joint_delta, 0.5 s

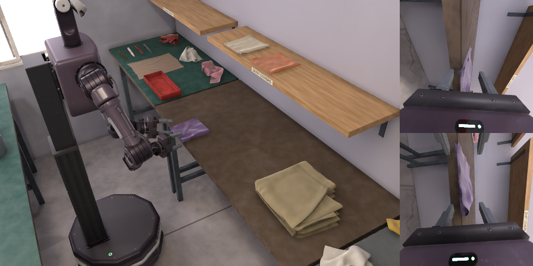R joints 16 41 -100 91 72 -10 -47, 415 -130 16, 96 23 -17, 16 4 99, 60. L joints 13 22 -94 82 70 -12 -57, 419 3 15, 95 -24 -17, 17 -4 99, 59. Torso joints 767. Base. Camera -120 -1565 1176, 33 73 -59, 89 -46 -7

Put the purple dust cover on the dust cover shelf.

R506499505505492492497490 L504505502511496495495491 B500500500
